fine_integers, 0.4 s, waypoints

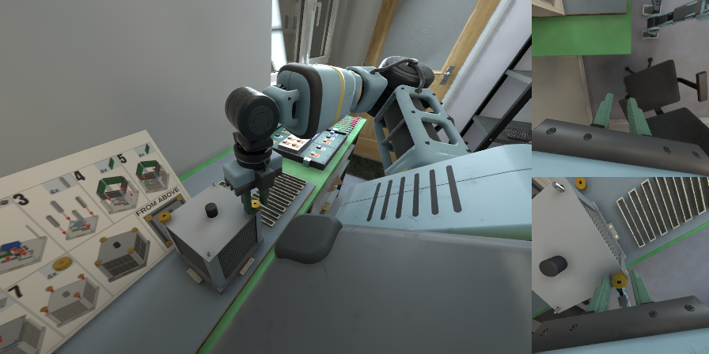R 360 -292 973, 0 0 -100, -29 -96 0, 33. L 346 381 1084, 0 0 -100, -97 25 0, 26. Base. Head -55 38. Camera 179 -71 1277, 45 -65 -62, -82 -57 0
35966,-29217,97319,-31048,4666,25,3326,34643,38065,108356,-19218,24851,-27,2573,0,0,0,-9658,6662

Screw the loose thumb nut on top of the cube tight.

35954,-29224,97305,-30007,-9377,-2,3026,34629,38063,108331,-19220,24852,-27,2573,-1,6,0,-9650,6662
